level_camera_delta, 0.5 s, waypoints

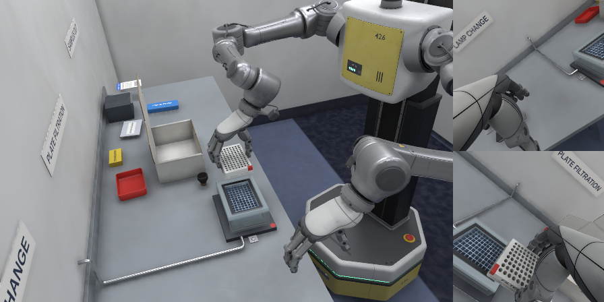R -37 639 853, 1 100 1, -96 1 -27, 75, tips 11 5 134, 25 96 136, 7 96 135, -11 97 131. L 136 637 503, 0 100 0, 97 1 24, 104, tips 9 11 133, 25 -111 135, 6 -113 135, -11 -114 131. Base. Camera 769, -5 58 81, 100 9 0

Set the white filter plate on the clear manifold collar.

R517519397499504501485t501522499i499489500m500494499r500497500 L500500500501501500500t500500500i500499500m500500500r500500500 B500500500
